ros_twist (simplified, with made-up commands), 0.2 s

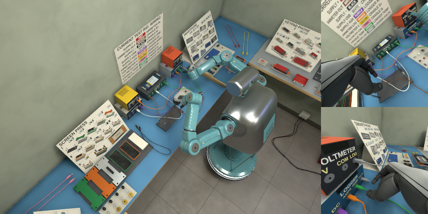R 687 -80 79, 64 0 -76, 0 -100 -1, 11, tips 15 28 124, 16 66 126, 6 44 74. L 470 309 224, 0 -3 -100, -100 -7 0, 11, tips 15 -28 124, 15 -65 126, 6 -43 74. Base. Camera 55 1002 1474, 34 -41 -85, -77 -63 -1

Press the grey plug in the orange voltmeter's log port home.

right_twist: {linear: {x: -0.110, y: 0.018, z: 0.150}, angular: {x: 0.00, y: 0.00, z: 0.00}}
right_gripper: {position: 0.011}
right_thumb: {thumb_x: 0.000, thumb_y: 0.000, thumb_z: 0.000}
right_index: {index_x: 0.000, index_y: 0.000, index_z: 0.000}
right_middle: {middle_x: 0.000, middle_y: 0.000, middle_z: 0.000}
left_twist: {linear: {x: 0.000, y: 0.000, z: 0.000}, angular: {x: 0.00, y: 0.00, z: 0.00}}
left_gripper: {position: 0.011}
left_thumb: {thumb_x: 0.000, thumb_y: 0.000, thumb_z: 0.000}
left_index: {index_x: 0.000, index_y: 0.000, index_z: 0.000}
left_middle: {middle_x: 0.000, middle_y: 0.000, middle_z: 0.000}
cmd_vel: {linear: {x: 0.000, y: 0.000}, angular: {z: 0.00}}
